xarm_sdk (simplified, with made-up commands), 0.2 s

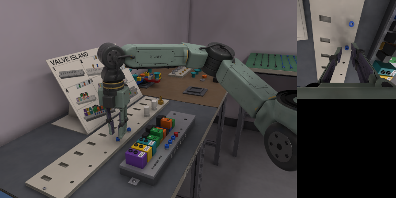R 723 21 56, 0 0 -100, -98 -17 0, 26. Base. Camera 333 535 425, 43 -82 -38, -89 -46 -2
arm.set_servo_cartesian([722.8, 21.0, 56.0, -179.8, -0.2, -80.0])
arm.set_gripper_position(186)
base.move(0.0, 0.0, 0.0)

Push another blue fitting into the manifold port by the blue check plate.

arm.set_servo_cartesian([722.9, 20.9, 52.9, -179.8, -0.1, -80.0])
